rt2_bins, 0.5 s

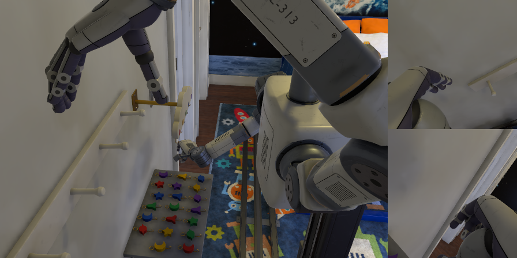R 386 -585 121, 31 -42 -85, 25 -83 50, 28, tips 15 17 124, 15 76 125, 6 44 74, -10 40 66, -21 39 60. L 413 368 921, 0 0 -100, -100 0 0, 96, tips 15 12 123, 21 -106 124, 4 -106 125, -13 -107 122, -28 -104 102. Base. Camera 310 763 1120, 1 -85 -53, -100 -1 0

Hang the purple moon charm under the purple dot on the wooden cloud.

0 161 140 80 219 89 80 179 128 128 128 128 128 128 128 128 128 128 128 128 128 128 128 128 128 128 128 128 128 0 128 128 128 128 128 128 128 128 128 128 128 128 128 128 128 128 128 128
